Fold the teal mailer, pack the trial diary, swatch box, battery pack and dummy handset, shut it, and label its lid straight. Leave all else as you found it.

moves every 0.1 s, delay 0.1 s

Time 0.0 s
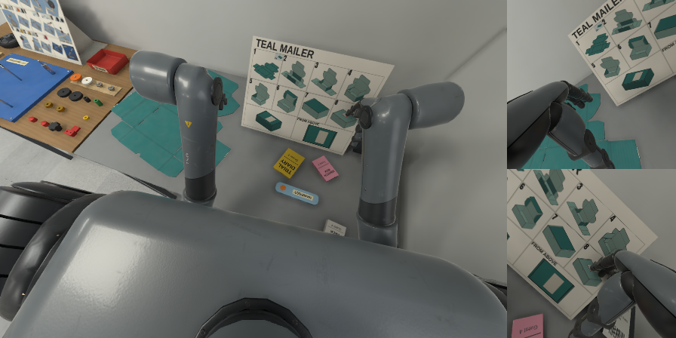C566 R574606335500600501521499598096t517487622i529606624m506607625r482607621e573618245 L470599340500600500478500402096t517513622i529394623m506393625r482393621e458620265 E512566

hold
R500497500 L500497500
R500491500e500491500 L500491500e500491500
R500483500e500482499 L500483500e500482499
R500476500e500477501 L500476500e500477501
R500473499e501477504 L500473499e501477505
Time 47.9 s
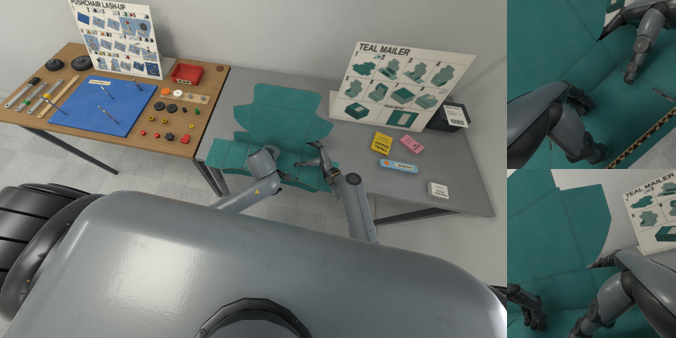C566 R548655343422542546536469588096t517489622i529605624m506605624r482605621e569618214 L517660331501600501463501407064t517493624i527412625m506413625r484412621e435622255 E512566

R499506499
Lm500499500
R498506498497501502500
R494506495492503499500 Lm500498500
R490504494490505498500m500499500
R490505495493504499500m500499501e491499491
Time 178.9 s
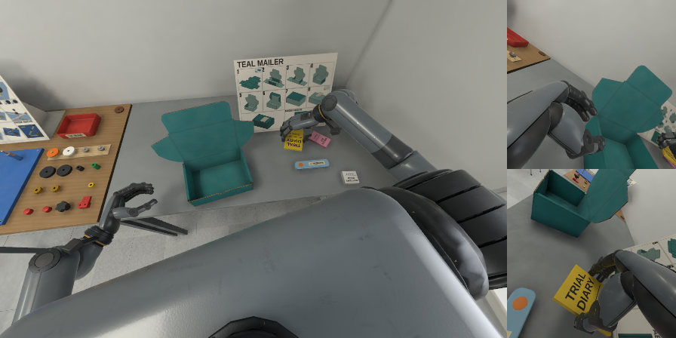C563 R541646363499600500402499519069t516506624i528592625m506592625r483591621e603594281 L418628295584528547549500413036t517479623i526427625m506427625r485427621e420595170 E480563

R473488477500526499500e501511469
R466485472501530499500e497514467
R464485472501529500500e489518470
R460487474501527501500e480524475
R457489476501525501500
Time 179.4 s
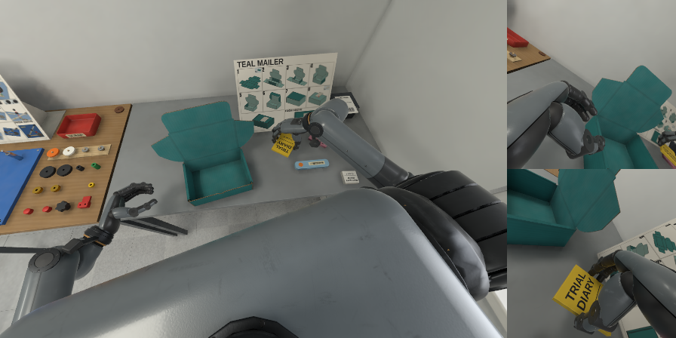C563 R528640353500600500417500556069t516506624i528592625m506592625r483591621e601600268 L418628296584528547549500413036t517479623i526427625m506427625r485427621e420595170 E480563

R455492477500521500500
R454494479500516500500
R452497481501512500500
R452498482501510500500
R453499483500509500500
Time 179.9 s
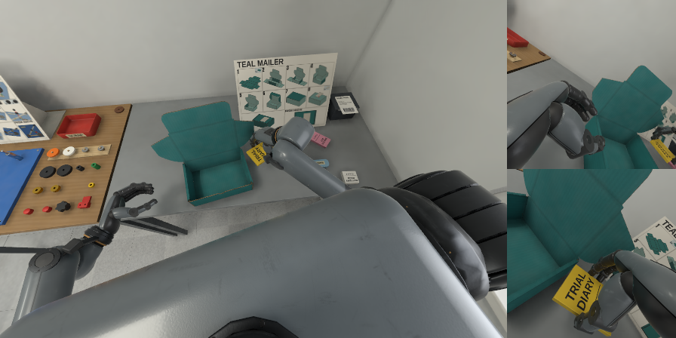C563 R503636341499600501442499582069t516506624i528592625m506592625r483591621e584613264 L418628296583528547549500413036t517479623i526427625m506427625r485427621e420595170 E480563

R452499483500509500500
R451500483500509500500
R452499483500508500500
R452499482500508500500e461506514
R451499482500509500500e467501528
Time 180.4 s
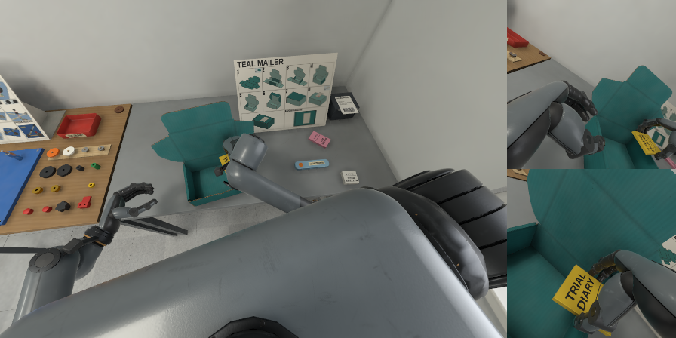C563 R477636331499600501457499590069t516506624i528592625m506592625r483591621e562621268 L418628295583528547549500413036t517479623i526427625m506427625r485427621e420595170 E480563

R452499483500509500500e468496537
R456499485500508501500e467494530
R473500490500505501500e477496515
R491499496
R500499499 L501499500
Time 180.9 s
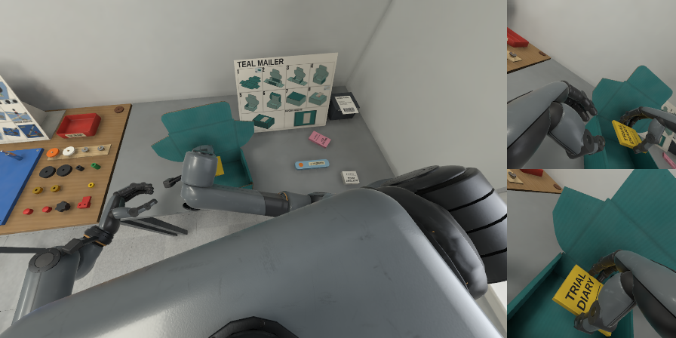C563 R455636323500600502471498596069t516506624i528592625m506592625r483591621e545620281 L418628295583528547549500413036t517479623i526427625m506427625r485427621e420595170 E480563

hold
hold
hold
hold
R499501500 L500500499
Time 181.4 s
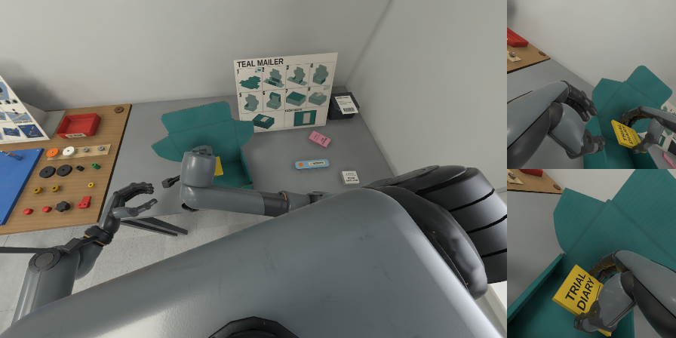C563 R454635323499600502471498596069t516506624i528592625m506592625r483591621e545620281 L418627296584528547549500413036t517479623i526427625m506427625r485427621e420595170 E480563

hold
hold
hold
R500520500e508498505
R500541500e515497509
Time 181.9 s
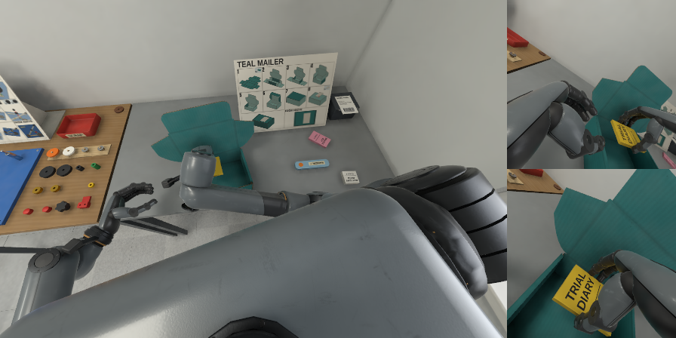C563 R454636323499600502471498596069t516506624i528592625m506592625r483591621e545620281 L418628295584528547549500413036t517479623i526427625m506427625r485427621e420595170 E480563

R502549500e514499504
R501545500500500500500e509500498
R501535499e505501497
R501523500
R500511500
